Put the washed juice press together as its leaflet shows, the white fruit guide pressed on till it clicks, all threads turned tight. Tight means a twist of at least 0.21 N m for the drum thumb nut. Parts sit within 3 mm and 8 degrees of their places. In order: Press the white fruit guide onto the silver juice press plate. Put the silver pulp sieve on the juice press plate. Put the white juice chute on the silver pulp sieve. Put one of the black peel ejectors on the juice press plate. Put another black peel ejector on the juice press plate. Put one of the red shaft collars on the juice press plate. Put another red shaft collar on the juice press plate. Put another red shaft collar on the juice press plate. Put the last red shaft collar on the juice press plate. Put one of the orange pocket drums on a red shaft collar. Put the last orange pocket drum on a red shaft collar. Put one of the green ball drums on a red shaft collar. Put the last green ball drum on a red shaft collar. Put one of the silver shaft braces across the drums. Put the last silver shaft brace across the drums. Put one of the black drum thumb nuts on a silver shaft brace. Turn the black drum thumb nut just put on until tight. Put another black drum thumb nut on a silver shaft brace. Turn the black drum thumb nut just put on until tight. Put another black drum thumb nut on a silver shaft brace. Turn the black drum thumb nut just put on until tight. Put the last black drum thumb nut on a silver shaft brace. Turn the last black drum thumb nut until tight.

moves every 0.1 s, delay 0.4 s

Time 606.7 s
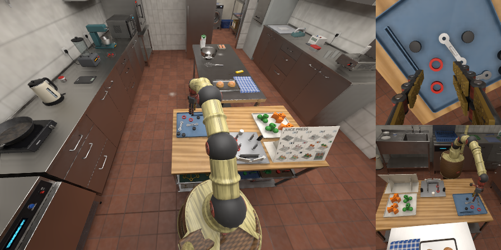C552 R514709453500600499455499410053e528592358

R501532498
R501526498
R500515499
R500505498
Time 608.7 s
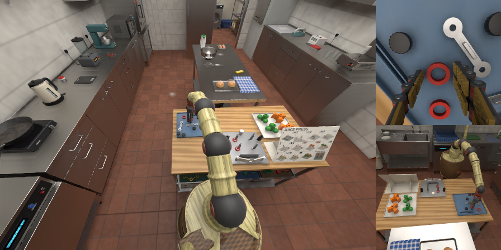C552 R511740456500600500455500411053e525616366

R499498498500500500460
R499498499500500500460
R500498499500500500490
R500498498500500500490
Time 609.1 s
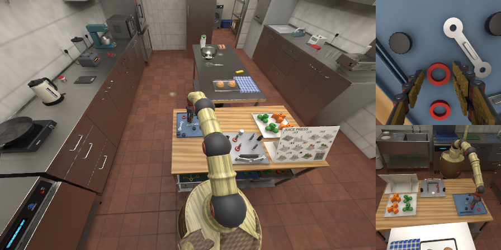C552 R511740456500600499455499411049e525617366

R500498498500500500490
hold
R500492498
R500481498
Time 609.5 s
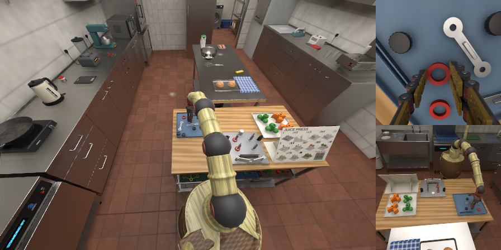C552 R511740456500600499455499411040e525617366

R501470498
R503466496
R511468493
R523472488
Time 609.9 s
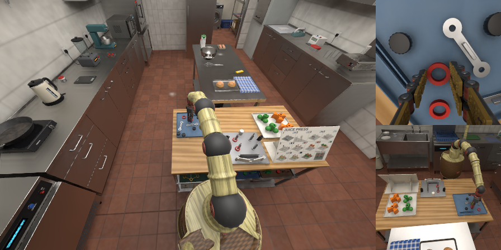C552 R511739456500600499455499411040e526616366

R534477482500501500500
R542481479
R546485477
R549488476
